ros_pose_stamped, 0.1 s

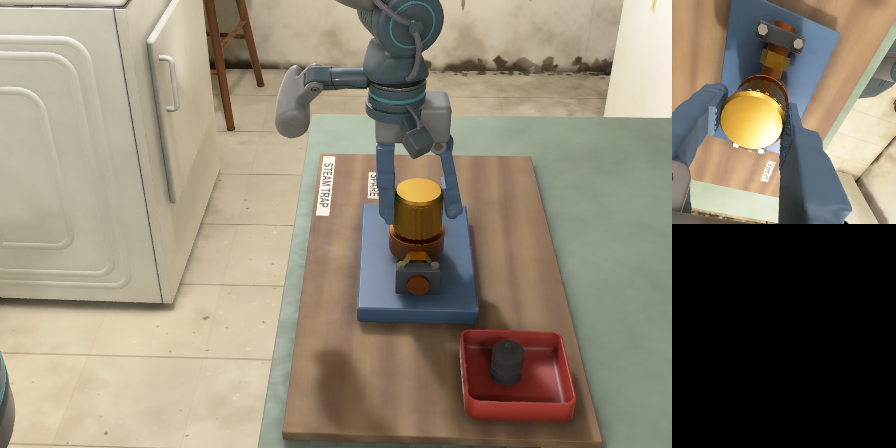R 605 250 99, 0 0 -100, -100 -10 0, 61. Base. Camera 643 -634 691, -10 82 -57, 99 11 -2
pose: {position: {x: 0.6050, y: 0.2503, z: 0.0994}, orientation: {x: 0.741, y: -0.672, z: 0.000, w: 0.002}}
gripper: {position: 0.0611}
base: {forward: 0.0000, left: 0.0000, turn_left: 0.000}

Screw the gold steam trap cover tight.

pose: {position: {x: 0.6085, y: 0.2653, z: 0.0988}, orientation: {x: 0.542, y: -0.840, z: -0.002, w: 0.003}}
gripper: {position: 0.0516}
base: {forward: 0.0002, left: 0.0002, turn_left: 0.000}
